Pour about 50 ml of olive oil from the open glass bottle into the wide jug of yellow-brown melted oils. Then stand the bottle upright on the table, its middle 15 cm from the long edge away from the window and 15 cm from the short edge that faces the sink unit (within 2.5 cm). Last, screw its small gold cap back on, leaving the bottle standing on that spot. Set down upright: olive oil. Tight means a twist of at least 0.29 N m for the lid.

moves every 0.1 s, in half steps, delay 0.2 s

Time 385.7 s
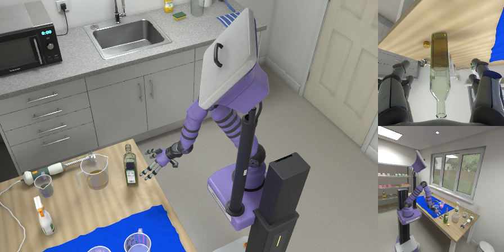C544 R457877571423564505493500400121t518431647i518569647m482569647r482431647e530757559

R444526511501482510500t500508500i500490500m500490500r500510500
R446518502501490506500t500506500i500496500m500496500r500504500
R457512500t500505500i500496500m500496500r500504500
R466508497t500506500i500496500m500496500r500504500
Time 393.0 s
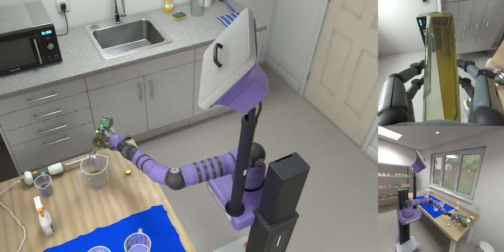C544 R395868618425507566499599488054t519465646i518536646m482535646r482464646e497838519

hold
hold
hold
hold
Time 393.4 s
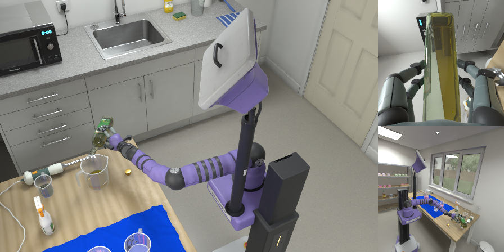C544 R395868618425507566499599488054t519465646i518536646m482535646r482464646e497838519

R502496501506500499500
R502496501510500499500
R500496500512500501500
R500494500512500501500
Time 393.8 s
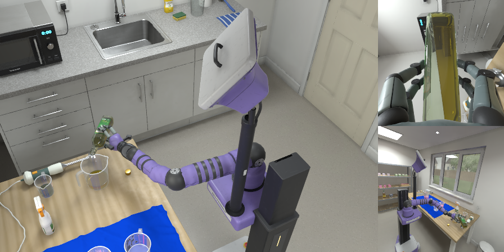C544 R395868618425506566500600490054t519465646i518536646m482535646r482464646e497839519

R502492501513500499500
R503492499513500499500
R501490498510500499500
R501488498507500500500
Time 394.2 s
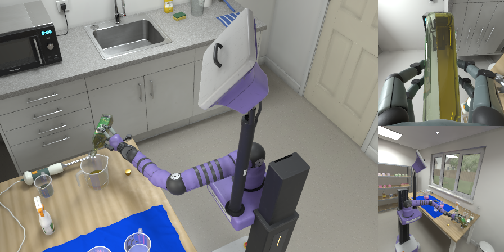C544 R395868618425501566500600499054t519465646i518536646m482535646r482464646e498846518

hold
hold
hold
hold
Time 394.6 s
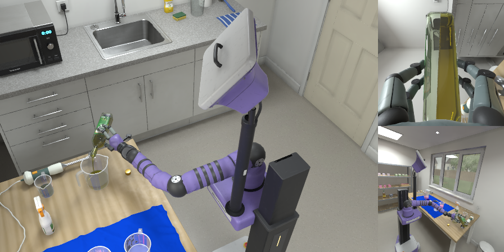C544 R395867618425498566501600503054t519465646i518536646m482535646r482465646e499849518

hold
hold
hold
hold
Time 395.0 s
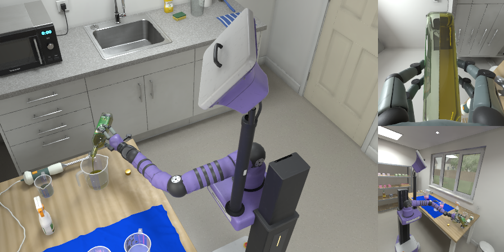C544 R395866618425498566501600503054t519465646i518536646m482535646r482465646e499850518

hold
hold
hold
hold
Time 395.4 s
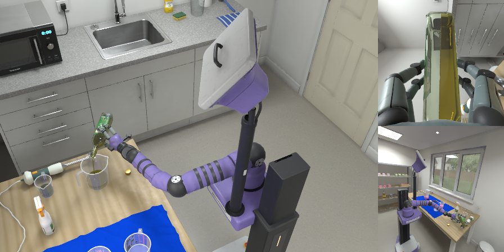C544 R395866618425498566501600503054t519465646i518536646m482535646r482465646e499849518

R501502498497500501500
R501506498493500500500
R500504500490500501500
R502498501489500502500
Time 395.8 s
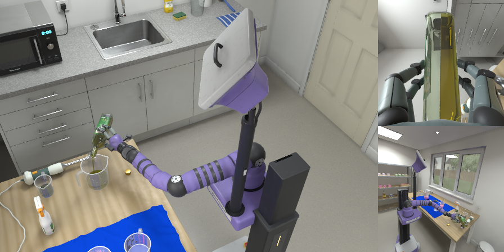C544 R395867618425499566500600502054t519465646i518536646m482535646r482465646e499849518

R501498498489500502500
R501498498489500502500
R501496498490500501500
R501496498493500500500
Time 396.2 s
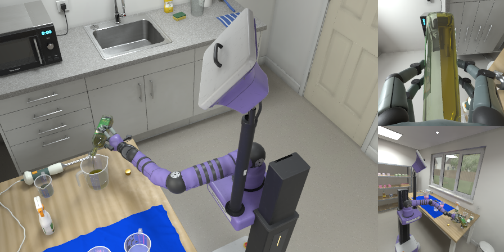C544 R395868618425503566499600494054t519465646i518536646m482535646r482465646e497843518

hold
hold
hold
hold
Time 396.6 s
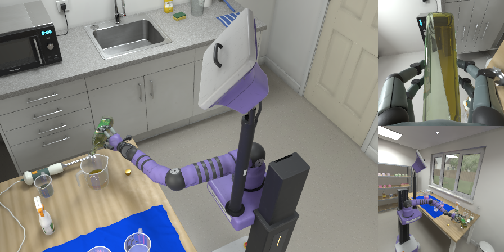C544 R395868618425507566499599488054t519465646i518536646m482535646r482465646e497839519

hold
hold
hold
hold
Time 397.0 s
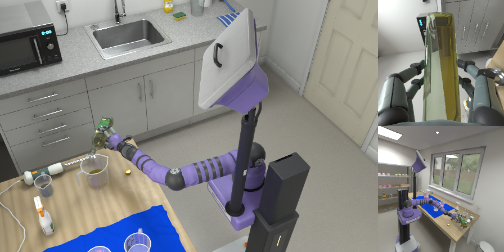C544 R395868618425507566499599488054t519465646i518536646m482535646r482465646e497839519

hold
hold
hold
hold
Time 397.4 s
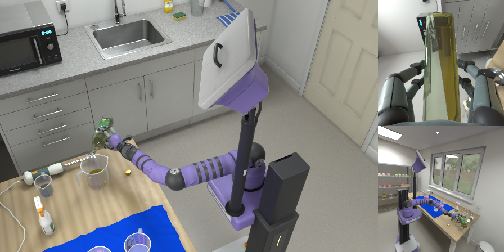C544 R395868618425507566499599488054t519465646i518536646m482535646r482465646e497839519

hold
hold
hold
hold
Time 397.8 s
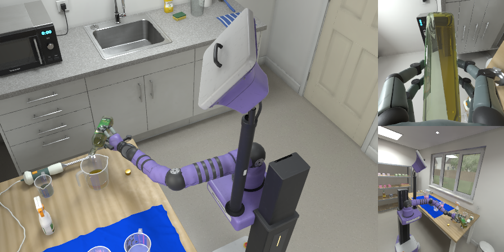C544 R395868618425507566499599488054t519465646i518536646m482535646r482465646e497839519

hold
R501498498494500501500
R501498496484500502500
R502498494476500503500
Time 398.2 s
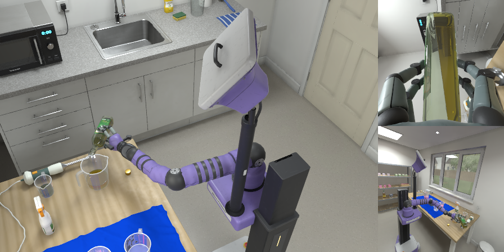C544 R395868618425507566499599488054t519465646i518536646m482535646r482465646e497839519

R504498491472500505500
R506498487469504506500
R509498487467506507500
R515500488467508509500
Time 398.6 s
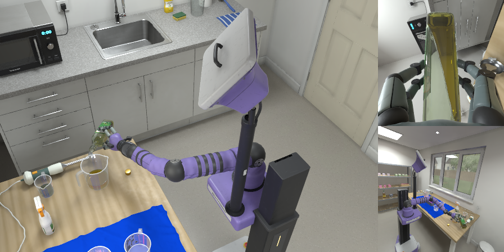C544 R396869616425517564495595469054t519465646i518536646m482535646r482464646e496827521

R518500491469510510500
R519500489471510512500
R519498489471512512500
R521500490469512510500
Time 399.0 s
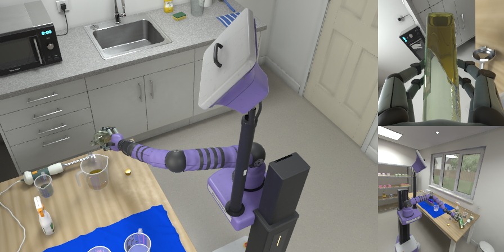C544 R399870613428528563486583447054t519465646i518536646m482535646r482464646e497814524

R521500490469512510500
R523500491471512512500
R519500489471512512500
R519500489469512510500
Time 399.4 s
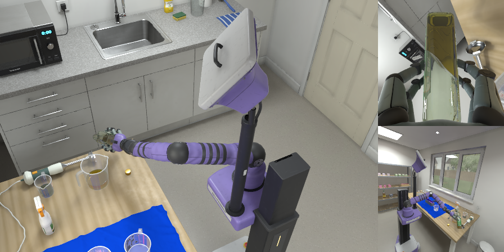C544 R403871611431537562473566430054t519465646i518536646m482535646r482464646e499804526

R520500492469510510500
R523500491471510512500
R521498490471512512500
R519500489469512510500e515456542
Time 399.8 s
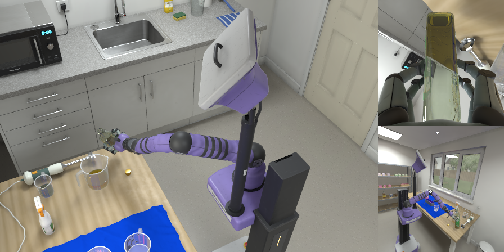C544 R408873609432546558461545420054t519465646i518536646m482535646r482464646e502794531

R521500490469512510500
R522500493468512512500
R521504490471510512500
R520520492473510511500
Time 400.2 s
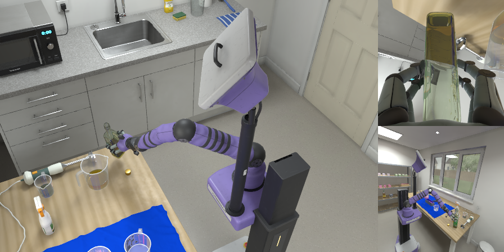C544 R412874607433553553450521416054t519465646i518535646m482535646r482464646e505785540

R517536492477508509500
R509540494485504504500
R504536498
R501524498
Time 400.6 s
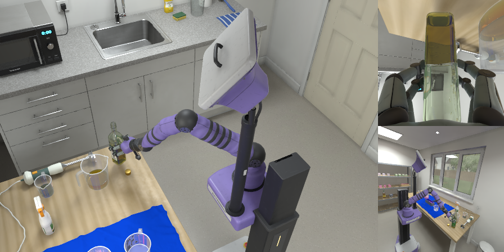C544 R416880605433557547444501417054t519465646i518535646m482535646r482464646e507780550

R501514498
hold
hold
hold
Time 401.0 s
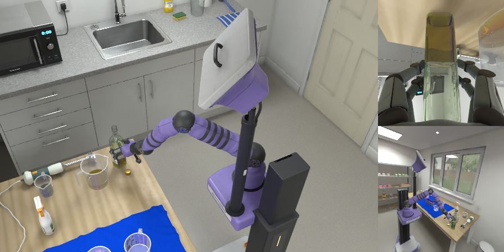C544 R416885605433558546443500418054t519465646i518535646m482535646r482464646e505784553

hold
hold
hold
hold
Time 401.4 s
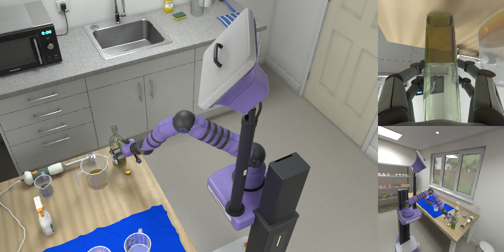C544 R416885605433558546443500418054t519465646i518535646m482535646r482464646e505784553

hold
hold
hold
hold
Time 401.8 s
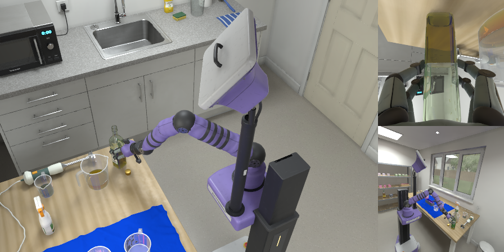C544 R416885605433558546443500417054t519465646i518535646m482535646r482464646e505784553

hold
hold
R500500500t500522494i500466490m500466490r500534490
Rt500509499i500486498m500486498r500514498
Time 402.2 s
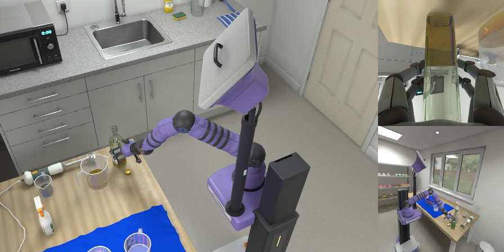C544 R416885605433558546444500417054t519465646i518535646m482535646r482464646e505784553

Rt500499500i500500501m500500501r500499500
Rt500499500i500501500m500501500
Rt500498500i500501500m500501500r500499500
Rt500498500i500501500m500501500r500499500
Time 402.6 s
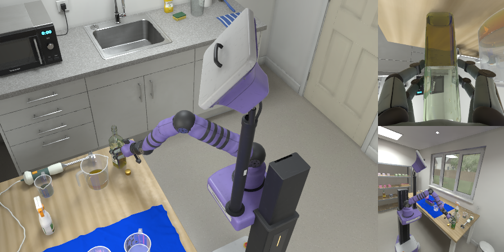C544 R416885605433558546444500417058t519463646i518537647m482536647r482463647e504784553

Rt500495500i500504500m500505500r500496500
Rt500494500i500507499m500508499r500493500
Ri500506499m500506499r500495500
Ri500503500
